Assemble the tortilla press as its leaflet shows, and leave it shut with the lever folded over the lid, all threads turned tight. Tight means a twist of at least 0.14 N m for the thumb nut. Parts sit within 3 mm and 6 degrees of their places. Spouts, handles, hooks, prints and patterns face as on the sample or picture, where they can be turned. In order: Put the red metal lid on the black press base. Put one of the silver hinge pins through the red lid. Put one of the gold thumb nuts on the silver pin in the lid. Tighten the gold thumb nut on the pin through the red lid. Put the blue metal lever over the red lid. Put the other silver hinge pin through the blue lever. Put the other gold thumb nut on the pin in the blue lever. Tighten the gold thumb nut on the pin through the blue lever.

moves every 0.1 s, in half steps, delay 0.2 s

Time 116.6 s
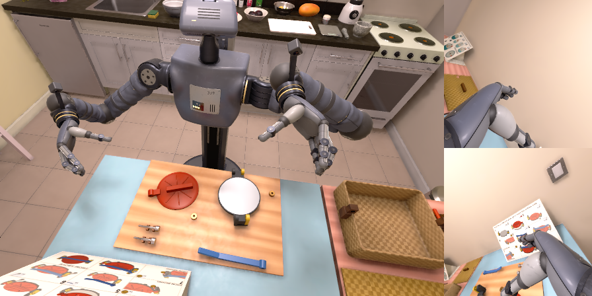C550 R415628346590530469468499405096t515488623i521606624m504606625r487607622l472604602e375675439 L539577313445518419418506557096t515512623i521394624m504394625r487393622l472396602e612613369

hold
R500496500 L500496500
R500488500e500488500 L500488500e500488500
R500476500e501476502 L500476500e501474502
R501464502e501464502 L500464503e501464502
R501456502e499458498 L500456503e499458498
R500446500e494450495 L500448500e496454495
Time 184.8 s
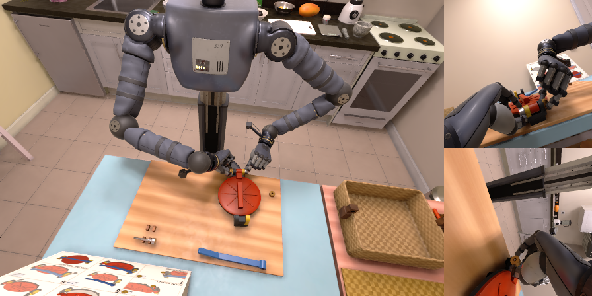C550 R519683369564576484501519598010t513529624i515564625m507544569r490541561l478540556e421640385 L538682370450563440501569572008t518470624i517437625m506456568r490460559l479460554e625622424

R500506507422500500500t502501500m499500505r500499505l501499504e483514523 L500494493560500499500t498500500i498503500m500501506r500500507l500501506
R500506507427500500500t502511498i501491498m499500504r500499503l501499503 L500496493558500501500e512456466
R498506504432500500500t504525492i504477492m500500501r499500500l501500500 L500498493556500500500t499495499i499502499e507456454
R499504498450502501500t502522493i503480493m500500497r500500497 L501500494540500500500t501483495i502513495m500499499r499499499l500499499
R501504494477502500500t502522492i502481493r500500497l500500497 Lt503473490i504523490m500500497r500500497l501500497
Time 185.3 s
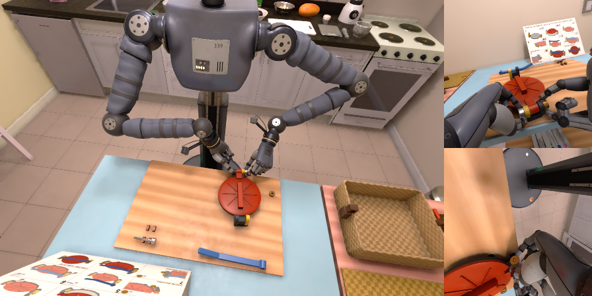C550 R520683371564545438500581559011t515528624i515565625m506543572r490540565l479539559e414641391 L537682369450585485501518598009t515471625i515437625m506457573r491460565l479461559e630608418

R500500493513500500500t503521492i502480492m500500497r500500497l500500498 L501502502490498500500t504472488i505524489m500500497r500500497l501499497
R500496493546500500500t504522492m500500497l500501498 L502502506466498498500t504471488i505525489m500500497r500500497l501499497
R498494491562500503500t505523491i504478491m500500497r500501498l500501498e507482470 L502504509452500499500m500500497r500500497
R500494490572500502500t505524491m500500497r500501498e516504495 L502504506443500501500t503473489i505524490m500500497r500500497l500500498
R499496488581500501500t506525490i504477490r500501498l500501498e524506492 L502506509438500502500t502475490i504522491m500500497r500500497l500500498
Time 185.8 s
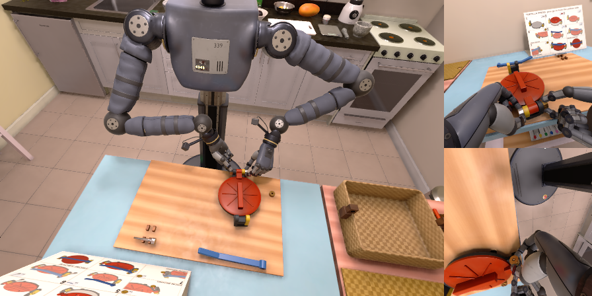C550 R519683371564540435501585553006t513532623i516561624m506544568r490540561l479540555e413642392 L537682369450586489501513599004t515467624i516439624m506456570r490460563l479460556e630606416

R499498488586500500500i504476490m500501498r500501498e530496477 L502506509436500502500t502476491i504521492m500500497l500500498
R499500486591500501500t506524491i503478491m500501498r500501498l500501498e542492473 L500508507430498501500t502478492i504519493m500500497r500499497l500499498
R498502484591500501500t505518495i499482493 L500508507430498501500t501484495i502514495r500499498
R500502490562500498500t503505499i498493498m500499500r500500501l500500501 L499506506454500503500t500495499i500505499m500500501r500500501l500500501
R503502498519500498500t501499500i502501500m500499501 L497502500486502501500t499501500i499500500m500500502
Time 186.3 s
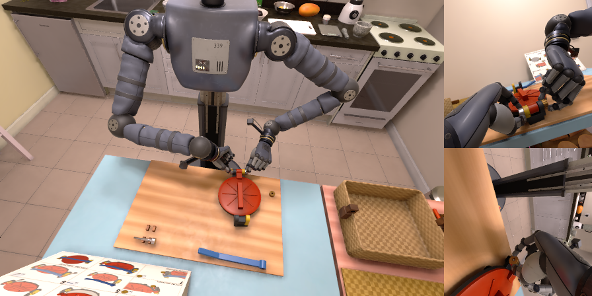C550 R519682370564574478501527596005t511533623i521561625m506544564r490542558l478541552e420641388 L537682370450566444501565576005t516467624i517439625m507456565r490460558l479460553e625620422

R501504504468500502500t501498500i501502500 L501496494524500499500t500502500i500499500
R499506511431500502500t504502501i498499500m500500510r500499508l501498507 L500494490554498499500t500498500i500502500m500500508r500500507l500501506
R500508513413500501500t505513498i499488497m500500508r500499506l501498505 L500494490568500500500t501489498i501509498m500500506r500500505l501501505
R501506512416498499500t506527491i502476491m500500503r500500502l501499501 L498494491566500500500t501480494i502518494m500500502r499499501l501500501
R500502507446498499500t506534485i505472486m500500497r500500497 L499496496541500501500t502475490i503523490m500500497r500500497
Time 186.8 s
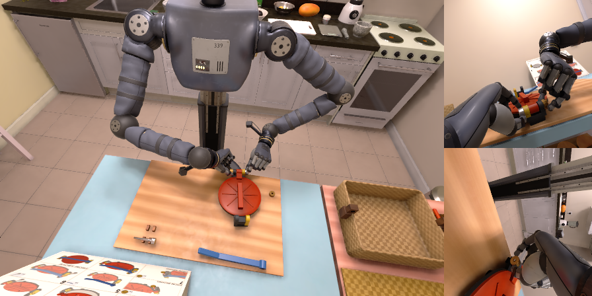C550 R519683370563574479501527596009t511529624i517563625m506543567r490541560l478540555e420641388 L538682370450566444500565576008t516470624i516437625m507457568r490460561l478460555e625620423

R500498500487500500500t503528489i504477490 L500498500511500501500t503479492i503518493r500500497
R501498494534500502500t502523492i503481493m500500497r500500497l501501498 L502502503474500499500t503482494i503515495m500500497r500500497l500500498
R500496490571500501500t502520494i503484494m500500497r500500497l501501498e526490475 L502506506444500500500t503484495i503514495m500500497l500500498
R499496488587500499500t502516495i501486495m500500497l500501498e542496476 L499506508432500500500t502485495i502513496m500500497r500500497l500500498
R501496489584500498500t502511497i501491497 L499506508434500500500t501489497i501509497
